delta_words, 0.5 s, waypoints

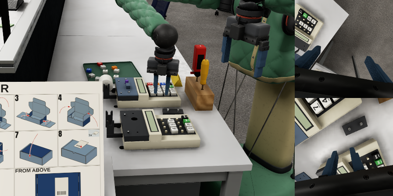R 82 598 1335, 0 100 0, 99 0 -16, 30. L 268 357 986, 0 100 0, 55 0 -84, 110. Base. Camera 711, 2 43 90, 100 -5 0

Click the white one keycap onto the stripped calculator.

R left 113 away 156 cw 16 L right 0 tipaway 0 B500500500
